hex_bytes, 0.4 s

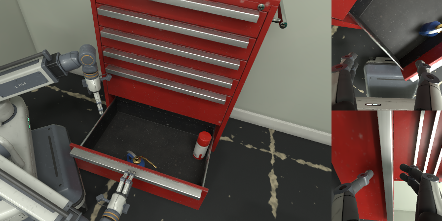R -72 856 418, 31 11 95, 4 -99 10, 59, tips 0 -39 145, 12 37 146, -12 37 146. L -259 728 734, 0 100 0, 46 0 -89, 126, tips 0 75 145, 12 -74 147, -12 -74 147. Camera 1032, 6 72 69, 100 -9 0

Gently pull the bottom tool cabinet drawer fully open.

8017A05268008008000008007008218009567FE8009417FD7FE7FE800800800800000800800800800800800800800800
